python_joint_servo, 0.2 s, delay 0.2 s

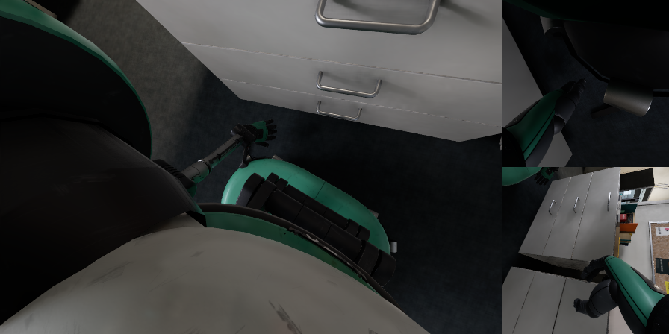R joints 71 144 -90 128 15 43 -4, 361 -469 663, 69 -19 -70, 26 97 0, 42, tips 15 18 125, 24 75 125, 6 76 125, -10 40 66, -22 39 60. L joints 9 7 -1 55 -8 -22 -55, 249 337 91, -7 67 -74, -45 64 62, 29, tips 56 -104 74, 27 -143 97, 4 -152 105, -17 -145 97, -40 -123 85. Torso joints 8. Base. Head 34 63. Camera 246 36 950, -13 26 -96, 49 -83 -29
right.servo_j([1.245, 2.520, -1.568, 2.232, 0.254, 0.758, -0.066])
right.gripper.move(0.042)
right.move_thumb(0.015, 0.018, 0.125)
right.move_index(0.024, 0.075, 0.125)
right.move_middle(0.006, 0.076, 0.125)
right.move_ring(-0.010, 0.040, 0.066)
right.move_little(-0.022, 0.039, 0.060)
left.servo_j([0.154, 0.128, -0.021, 0.961, -0.143, -0.377, -0.962])
left.gripper.move(0.029)
left.move_thumb(0.056, -0.104, 0.074)
left.move_index(0.027, -0.143, 0.097)
left.move_middle(0.004, -0.152, 0.105)
left.move_ring(-0.017, -0.145, 0.097)
left.move_little(-0.040, -0.123, 0.085)
torso.move(0.008)
base.move(0.000, 0.000, 0.000)
head.move(0.599, 1.098)

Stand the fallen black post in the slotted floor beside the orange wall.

left.servo_j([0.164, 0.148, -0.051, 0.956, -0.270, -0.421, -1.559])
left.move_index(0.027, -0.144, 0.096)
left.move_middle(0.004, -0.155, 0.100)
head.move(0.598, 1.098)
